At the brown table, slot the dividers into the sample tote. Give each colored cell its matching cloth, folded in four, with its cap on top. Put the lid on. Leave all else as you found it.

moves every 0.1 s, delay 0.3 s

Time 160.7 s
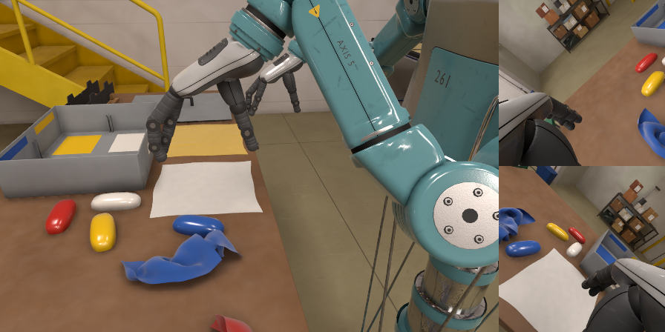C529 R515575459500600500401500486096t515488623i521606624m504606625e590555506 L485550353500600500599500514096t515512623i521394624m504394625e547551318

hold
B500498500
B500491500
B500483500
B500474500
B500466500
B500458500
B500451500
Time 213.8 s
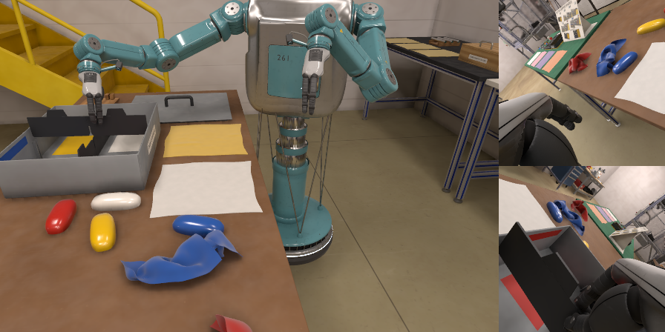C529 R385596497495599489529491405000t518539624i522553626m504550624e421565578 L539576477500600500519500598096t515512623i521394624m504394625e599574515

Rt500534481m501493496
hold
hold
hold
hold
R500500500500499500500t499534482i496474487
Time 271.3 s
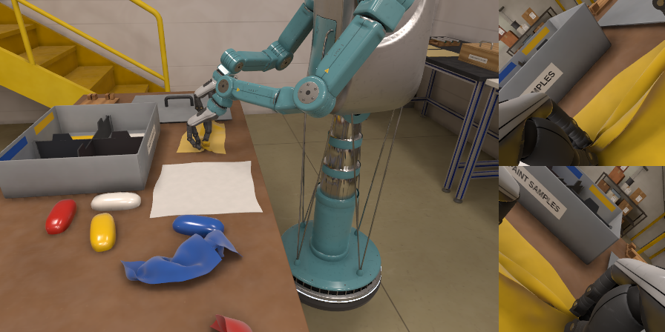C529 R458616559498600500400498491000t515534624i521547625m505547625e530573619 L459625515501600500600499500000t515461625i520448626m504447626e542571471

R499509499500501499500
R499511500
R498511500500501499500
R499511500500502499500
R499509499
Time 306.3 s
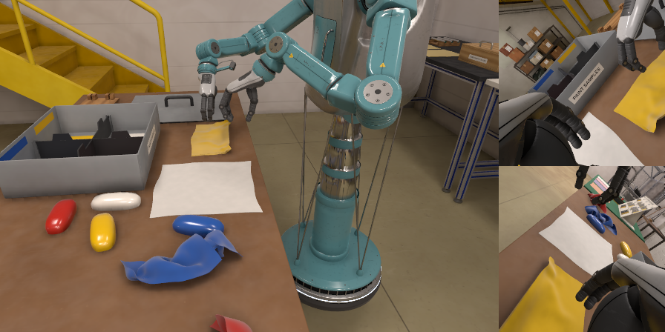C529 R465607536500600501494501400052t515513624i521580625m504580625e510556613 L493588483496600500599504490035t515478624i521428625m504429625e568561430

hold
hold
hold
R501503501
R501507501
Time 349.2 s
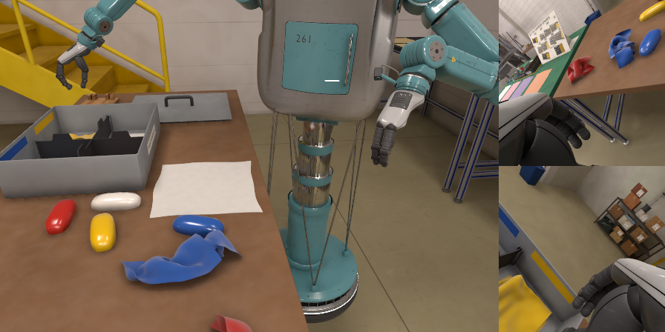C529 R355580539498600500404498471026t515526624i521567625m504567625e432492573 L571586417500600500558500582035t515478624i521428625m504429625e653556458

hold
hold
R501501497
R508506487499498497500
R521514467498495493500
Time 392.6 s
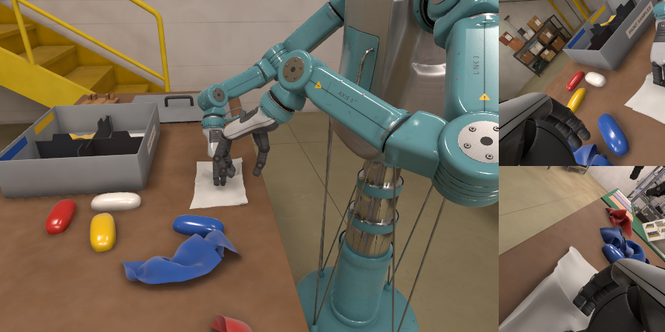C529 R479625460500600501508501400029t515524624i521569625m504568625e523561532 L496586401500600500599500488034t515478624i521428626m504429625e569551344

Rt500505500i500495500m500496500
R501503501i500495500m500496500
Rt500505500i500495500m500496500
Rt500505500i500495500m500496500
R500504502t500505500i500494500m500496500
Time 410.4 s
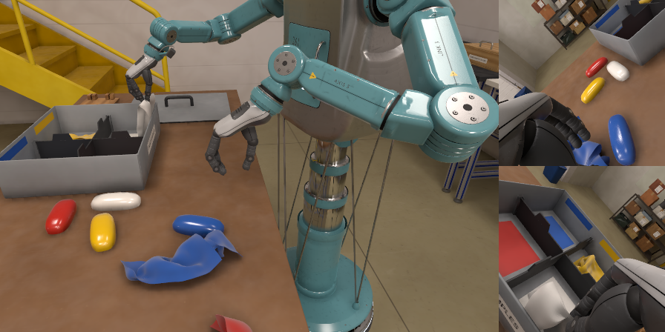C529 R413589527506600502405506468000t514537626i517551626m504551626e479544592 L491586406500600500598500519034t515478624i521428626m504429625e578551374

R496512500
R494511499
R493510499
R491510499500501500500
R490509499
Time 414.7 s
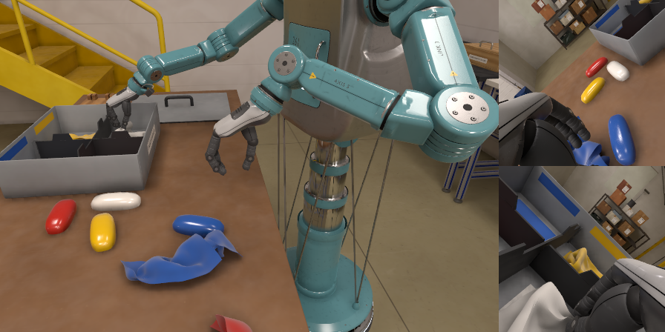C529 R390613525490599498402490483000t513537626i517551626m504551627e476555574 L491586406500600500598500519034t515478624i521428626m504429625e578551374

R497504500500502501500
R496504500500501501500
R496504499499501501500
R497503499
hold
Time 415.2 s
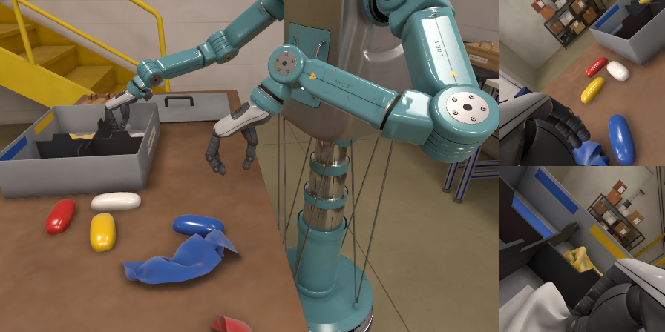C529 R388615525488599498402487485000t513537626i517551626m504551627e476556571 L491586406500600500598500519034t515478624i521428626m504429625e578551374

hold
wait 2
Rt503521492i503488495m500494496
R501500500t502507496i503498498m500504498
R502500500t501493499i503513501m500513500
R502499501t500489499i502516500m500513499
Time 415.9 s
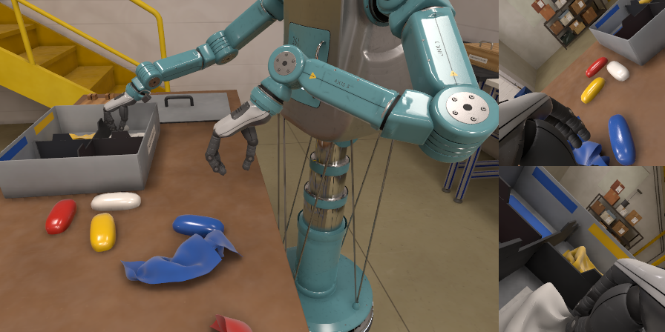C529 R387616524487599498402486486000t514537626i517551626m504551627e476557570 L491586406500600500598500519034t515478624i521428626m504429625e578551374

R501498501t500487500i501515499m500512500
R502497500t500493500i501507499m500506500
R502496500i500501500m500502500
R502495500
hold
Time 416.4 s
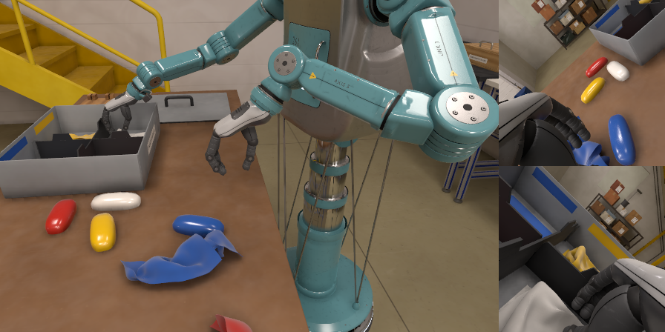C529 R387616524487599498402486486025t515527624i521567625m504566625e476557571 L491586406500600500598500519034t515478624i521428626m504429625e578551374

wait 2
R500500500
R500496500
R501491500
R501485501501499499500
R500480501
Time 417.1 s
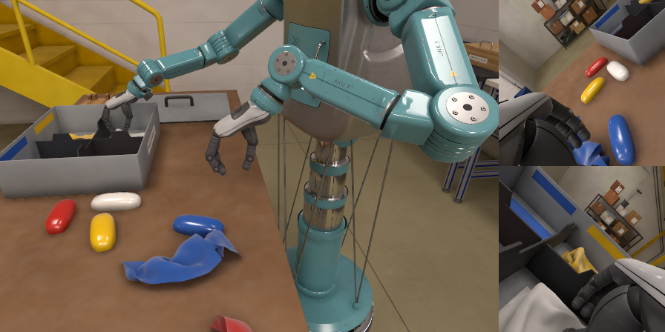C529 R388615524487599498402486486026t515526624i521567626m504567625e476557572 L491586406500600500598500519034t515478624i521428626m504429625e578551374

R500474500500498498500
R501471501500498497500
R502471504501498497500
R504472507501498497500
R506474512501497497500
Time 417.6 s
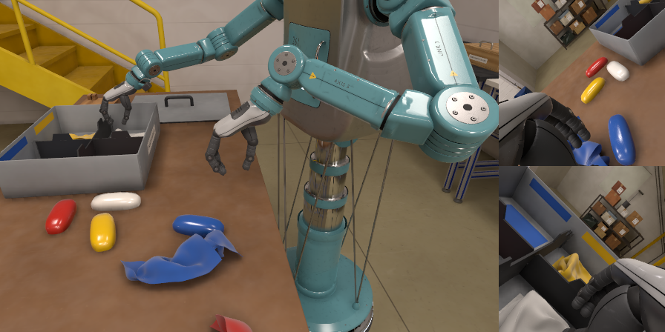C529 R388606524488599498402488484026t515526624i521567626m504567625e475554575 L491586406500600500598500519034t515478624i521428626m504429625e578551374

R507477517501496497500
R509479520501495497500
R510480521500495497500e504482524
R510480522500496497500
R509480522501496497500
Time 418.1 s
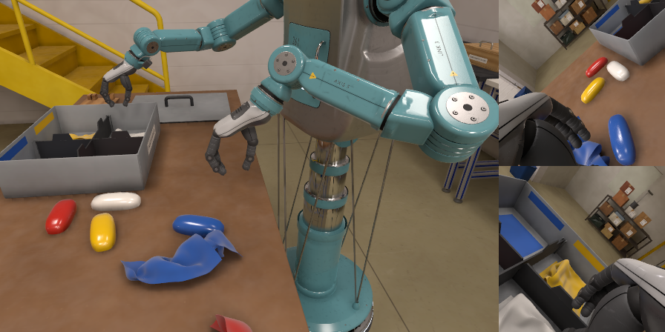C529 R391592529493600499402493480026t515526624i521567626m504567625e474547582 L491586406500600501598500519034t515478624i521428626m504429625e578551374

R509483519501496497500
R507486516500497498500
R505490512500497498500
R504492508
R502495504
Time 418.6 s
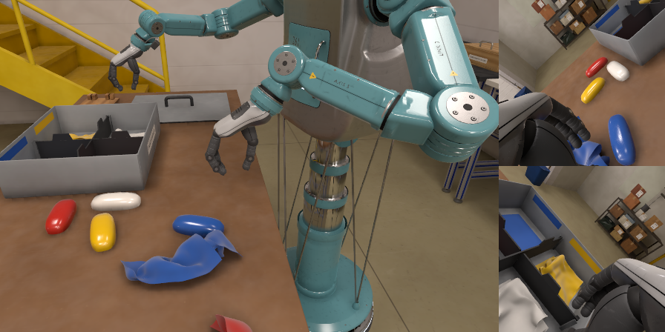C529 R396582540498600500404498472026t515526624i521567626m504567625e477539593 L491586406500600500598500519034t515478624i521428626m504429625e578551374

hold
hold
B500501500
B499506497
B498516493
B496527488
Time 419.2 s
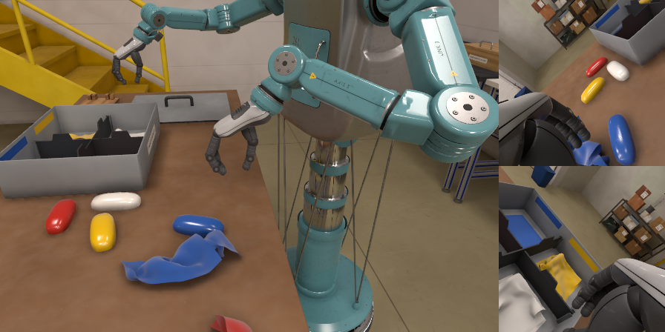C529 R398578544500600500405500469026t515526624i521567626m504567625e479536597 L491586406500600500598500519034t515478624i521428626m504429625e578551374

B495538484
B494547480
B493554476
B493560474
B492563472
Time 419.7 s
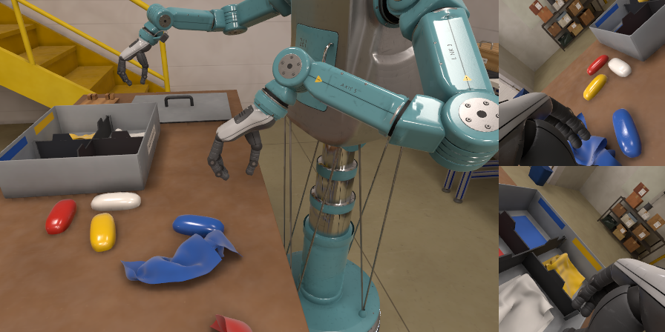C529 R405578540500600500404500472026t515526624i521567626m504567625e488536590 L494586399500600500599500516034t515478624i521428626m504429625e579551364

B492565471
B492565472
B493562473
B493557475
R499501501 B494551477
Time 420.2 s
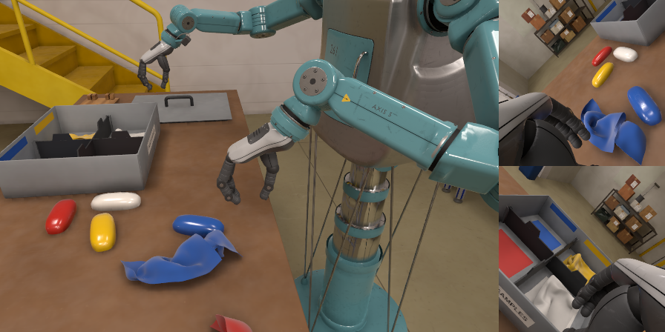C529 R426578527500600500402500482026t515526624i521567626m504567625e513536568 L500586377500600500600500506034t515478624i521428626m504429625e581551334

B495543481
B496534485
B497523490
B498512494
hold
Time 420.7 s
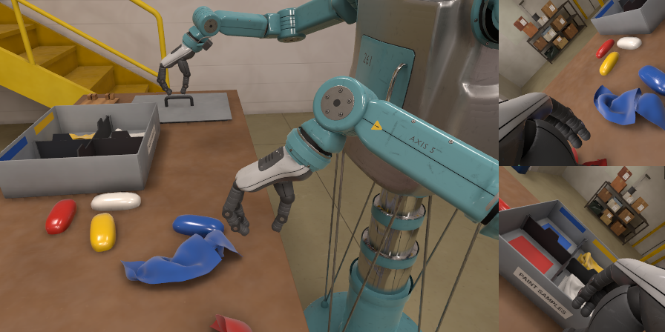C529 R444578512499600500400499491026t515526624i521567626m504567625e534536545 L503586356500600501600500497034t515478624i521428626m504429625e580551306

hold
hold
hold
hold
hold
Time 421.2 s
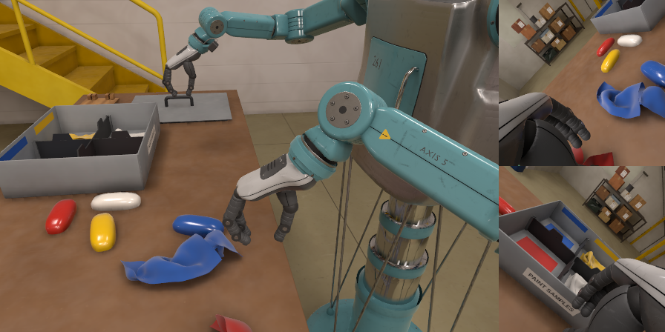C529 R447578509500600500400500493026t515526624i521567626m504567625e538536540 L504586353500600500600500495034t515478624i521428626m504429625e580551300

hold
R502500497t500495500i500506500m500506500 L499501501500500501500t500505500i500495500m500495501
R505501493500499500500t500489500i500511500m500511500 L499503502500500502500t500508500i500492500m500492501
R509502490500498500500t500488500i500512500m500512500 L499505505500500503500m500493500
R512502487500498500500 L498506506500501504500
R515502483500497500500 L497507507501501506500
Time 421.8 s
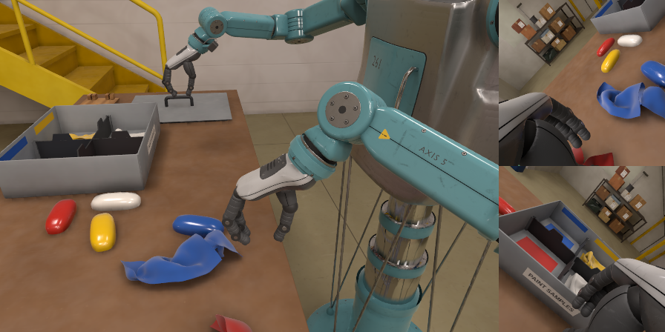C529 R448578509500600500400500493028t515525624i521568626m504568625e538536540 L504586352500600500600500495036t515479624i521427626m504428625e580551300

R517503479500497500500 L497508508501501507500
R520504475500496499500 L497510510501501508500
R522503473500496499500 L496512512500501509500
R524504471500495500500 L495513512500501510500
R524504471499495500500 L495512512501501510500
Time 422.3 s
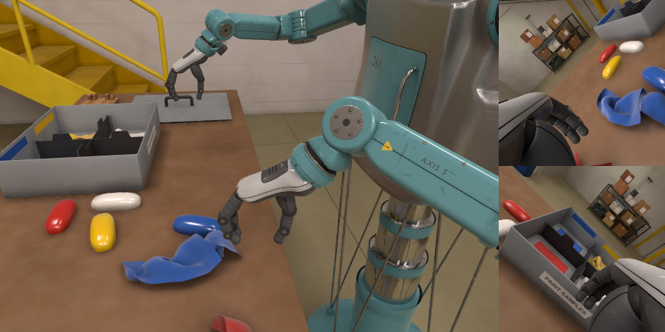C529 R454580501499600500401499489052t515513624i521580626m504580625e541536542 L502589356491600501599509494050t515485624i521421626m504421625e582555302

R524504471499495499500 L495512512501501510500
R524504471500496499500 L495513512501501510500
R524504471500496500500 L495513512501501510500
R524504470500495500500 L495512512501501509500
R523504470500495500500 L495512512500501509500
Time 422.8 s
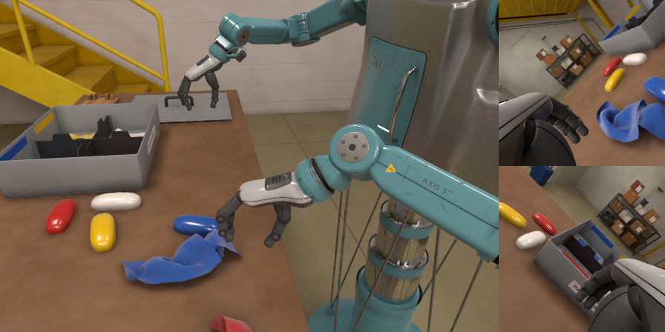C529 R466581486500600500402500481052t515513624i521580626m504580625e543538542 L499595362474597503596526492050t515486624i521421626m504421625e587561307

R521505470500496499500 L495513512500501510500
R518506468500496499500 L495513512501501510500
R516506466500496500500 L495512512501501510500
R514507466499496500500 L495513512501501510500
R514508466499496500500 L495514511501501509500
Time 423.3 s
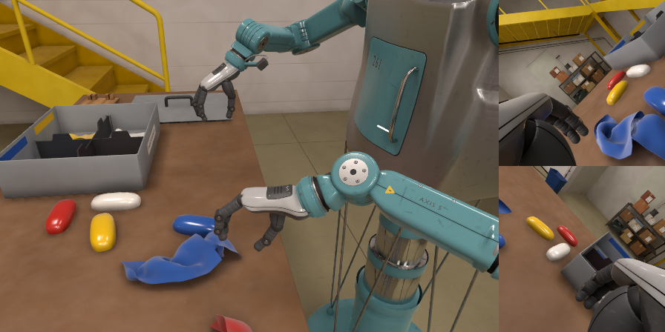C529 R478584470500600500404500473052t515513624i521580626m504580625e541544538 L496602368458591505590542491050t515486624i521421626m504421625e592569315

R513508465500496500500e489515477 L494516509501500508500e509513522
R513507465500496500500 L495519507500500508500
R511507469500497500500 L495520504500500506500
R511506473500497500500 L496519502500500505500
R508505478 L496517501501500504500
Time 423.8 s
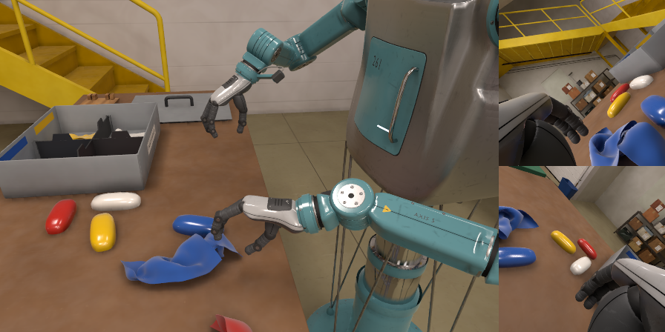C529 R486587452500600500406500467052t515513624i521580626m504580625e536554527 L492609374444582507582557490050t515486624i521421626m504421625e598576326

R507504481500498500500 L498515500
R505503486 L498511500500500502500
R504502490500499500500 L499508500
R502501495 L500505500
hold
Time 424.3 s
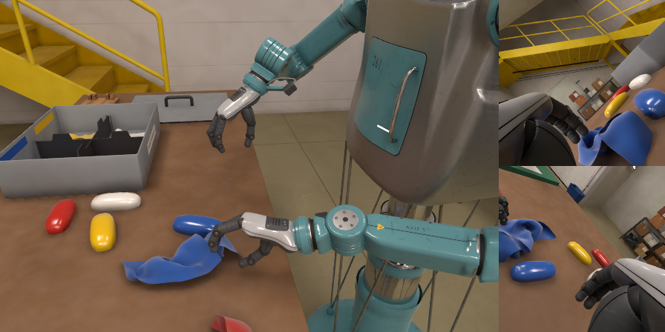C529 R491590439500600500407500462052t515513624i521580626m504580625e533560517 L490618376437577508577563491050t515486624i521421626m504421625e603581338

hold
hold
L496500501
L493499501
L489499501
L486500501
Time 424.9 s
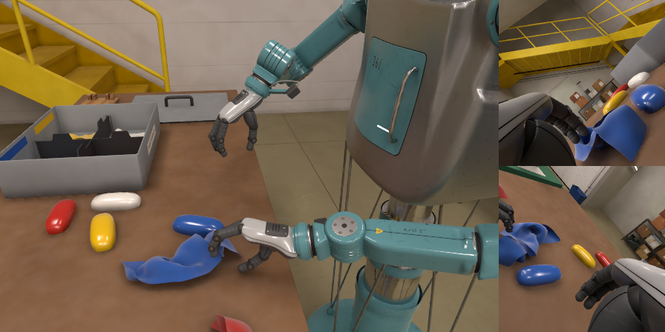C529 R491591436500600500408500461052t515513624i521580626m504580625e533561515 L490620376436577508576564491050t515486624i521421626m504421625e604582343

L484500502
L485500502
L487500501
L491500501
hold
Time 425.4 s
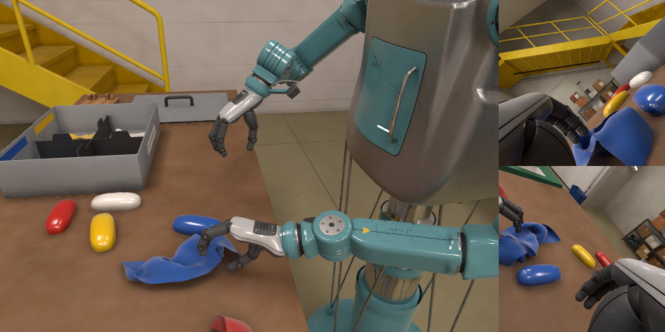C529 R492591436500600500408500461052t515513624i521580626m504580625e533561515 L484620376436577508576564491050t515486624i521421626m504421625e598583343

L499500500
hold
hold
Lt500494500i500505500m500505500
hold
Lt500494500i500506500m500505500
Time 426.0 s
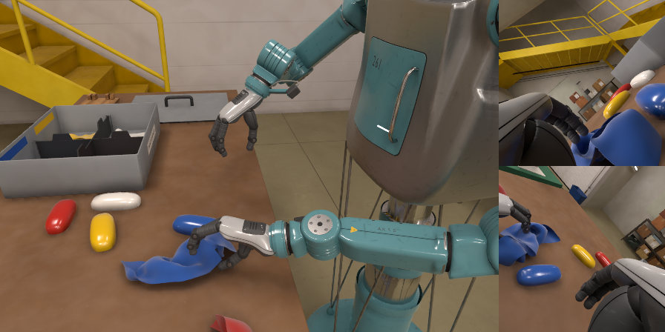C529 R492591436500600500408500461052t515513624i521580626m504580625e533561515 L480620377436577508576564491050t515486624i521421626m504421625e594583343

Lt500496500i500506500m500505500
Lt500496500i500506500m500505500
Lt500496500i500506500m500505500
Lt500496500i500506500m500505500
Lt500496500i500506500m500505500
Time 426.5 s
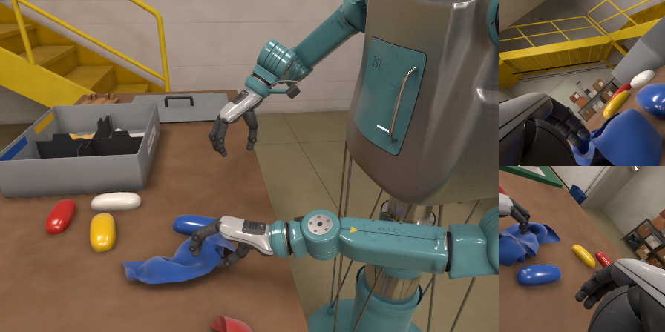C529 R491591436500600500408500461052t515513624i521580626m504580625e533561515 L480620377436577508576564491036t515479624i521428626m504428625e594583343

Lt500496500i500506500m500505500
Lt500496500i500506500m500505500
Lt500495500i500507500m500505500
Lt500495500i500507500m500505500
Lt500495500i500507499m500505500
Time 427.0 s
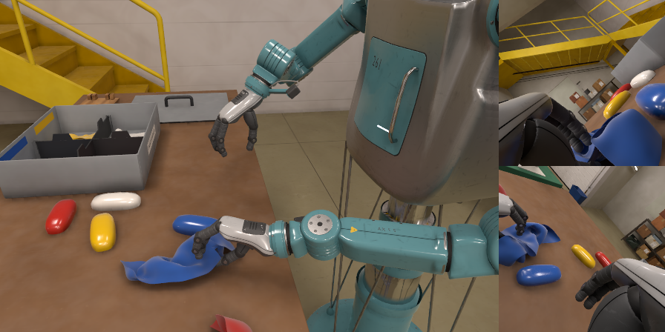C529 R491591436500600500408500461052t515513624i521580626m504580625e533561515 L480620377436577508576564491021t515473624i521438626m504436625e594583343

Lt500495500i500507499m500505500
Lt500495500i500506499m500505500
Lt500495500i500505500m500505500
Lt500495500i500504499m500505500
Lt500494500m500505500
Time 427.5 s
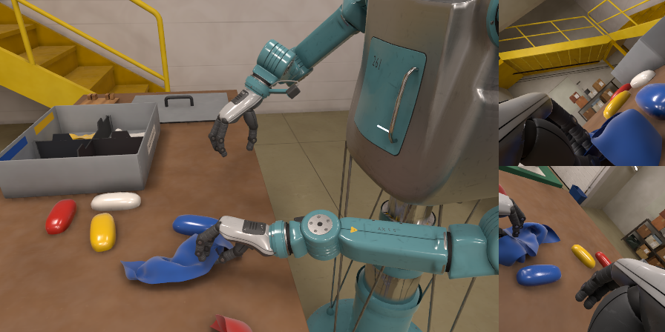C529 R491591436500600500408500461052t515513624i521580626m504580625e533561515 L480620377436577508576564491005t515466625i521448625m504443625e594583343

Lt500493499m500506500
Lt500495499i500501500m500502500
Lt500488496i499506498m500503498
Lt501481494i498512496m500505497
Lt502478491i498515494m500506496
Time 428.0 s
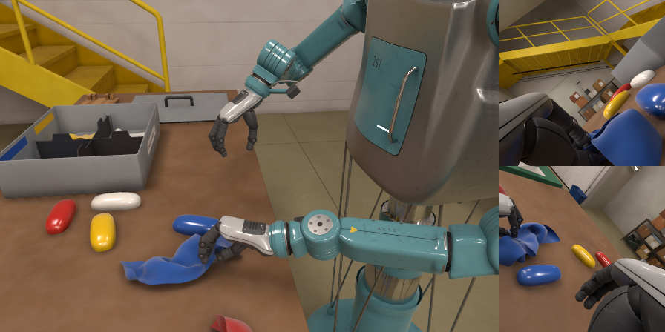C529 R491591436500600500408500461052t515513624i521580626m504580625e533561515 L480620377436577508576564491000t516463626i521449626m504450626e594583343

hold
Lt503478491
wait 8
L500497500
L500494499500501499500
L500491498500501498500
L500489496500501497500
